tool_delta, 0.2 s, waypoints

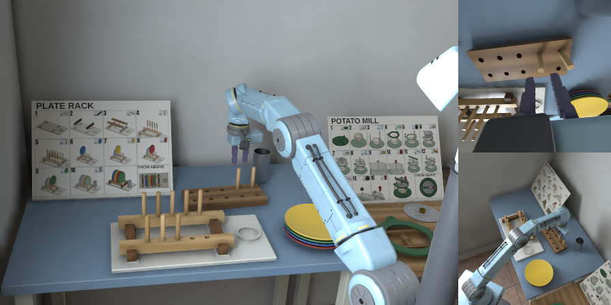R 64 656 1445, 0 100 0, 92 0 39, 24. Camera 1638, 3 40 92, 100 -6 0

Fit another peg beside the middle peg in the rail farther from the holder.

R501501508502499500500
